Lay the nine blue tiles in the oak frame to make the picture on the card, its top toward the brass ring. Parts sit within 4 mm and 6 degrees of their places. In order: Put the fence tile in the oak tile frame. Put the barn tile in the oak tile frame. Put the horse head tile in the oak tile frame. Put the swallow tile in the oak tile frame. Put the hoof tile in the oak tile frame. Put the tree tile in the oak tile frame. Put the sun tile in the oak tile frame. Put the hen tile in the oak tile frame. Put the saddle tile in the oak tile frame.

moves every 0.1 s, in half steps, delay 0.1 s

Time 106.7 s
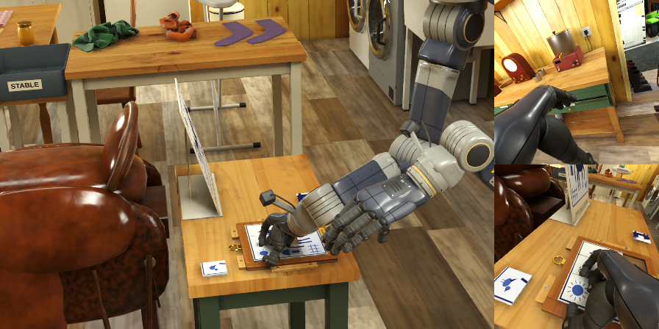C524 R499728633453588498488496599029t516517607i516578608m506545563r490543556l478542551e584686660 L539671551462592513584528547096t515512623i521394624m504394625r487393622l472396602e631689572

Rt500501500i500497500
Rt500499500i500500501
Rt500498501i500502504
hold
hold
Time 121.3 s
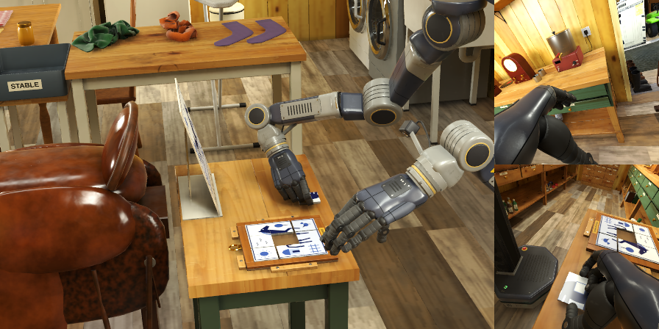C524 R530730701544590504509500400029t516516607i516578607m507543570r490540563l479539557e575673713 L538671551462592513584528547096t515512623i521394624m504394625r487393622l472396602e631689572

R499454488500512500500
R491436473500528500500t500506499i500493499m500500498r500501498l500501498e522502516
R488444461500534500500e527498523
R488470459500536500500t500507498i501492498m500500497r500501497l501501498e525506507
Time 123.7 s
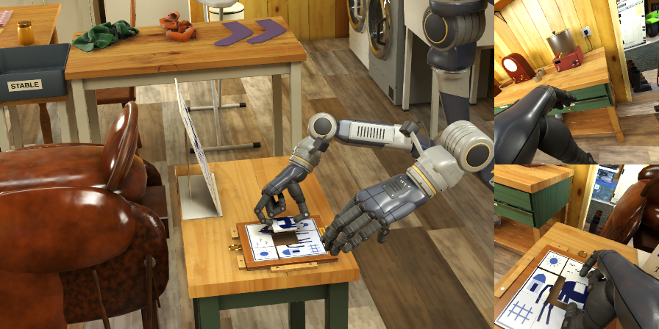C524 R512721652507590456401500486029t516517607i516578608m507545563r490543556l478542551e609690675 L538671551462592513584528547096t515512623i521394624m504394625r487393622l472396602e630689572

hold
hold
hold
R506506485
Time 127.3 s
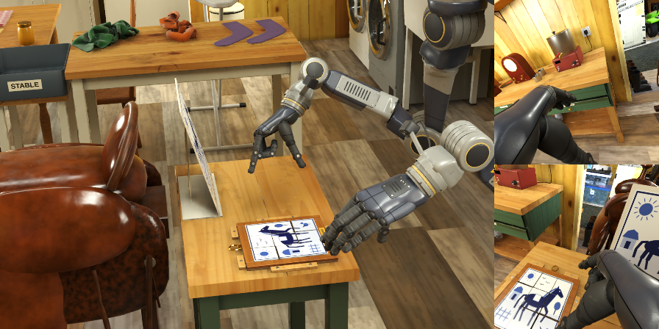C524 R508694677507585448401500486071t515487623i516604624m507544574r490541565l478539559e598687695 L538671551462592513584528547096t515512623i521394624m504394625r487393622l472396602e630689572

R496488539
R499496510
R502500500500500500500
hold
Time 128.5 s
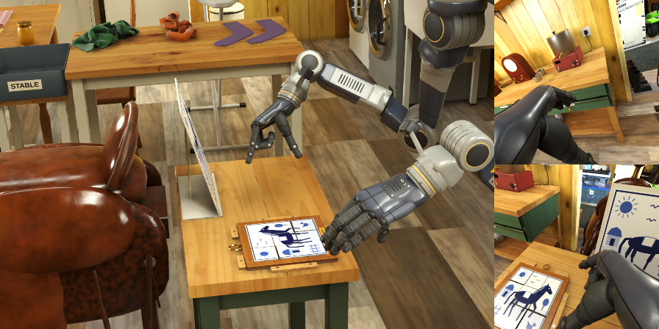C524 R507692684508584446401500486071t515487623i516604624m507544574r490540566l478539559e596685700 L538671551462592513584528547096t515512623i521394624m504394625r487393622l472396602e630689572

done
